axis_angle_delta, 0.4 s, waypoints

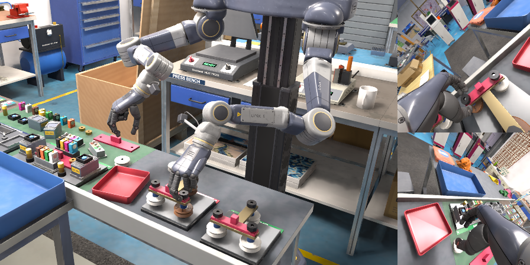R 508 -252 165, 0 0 -100, 71 -70 0, 33, tips 15 23 124, 24 71 126, 6 70 125, -10 40 66, -21 39 59. L 609 47 102, 0 0 -100, -99 12 0, 33, tips 16 -23 124, 24 -71 126, 6 -71 125, -10 -41 58, -22 -40 52. Base. Camera 1419 594 746, -77 -48 -43, -54 84 3

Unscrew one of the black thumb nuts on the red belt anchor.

right position: 0.0 0.0 0.0; gripper: 3.3; thumb: 0.0 0.0 0.0; index: 0.0 0.0 -0.1; middle: 0.0 0.0 0.0; ring: 0.0 0.0 0.1; little: 0.0 0.0 0.0
left position: 1.0 0.7 0.0; gripper: 3.3; thumb: 0.0 0.1 0.0; index: 0.0 0.0 -0.1; middle: 0.1 0.0 0.0; ring: 0.0 0.0 0.7; little: 0.1 0.1 0.6
base: 0.0 0.0 0.0
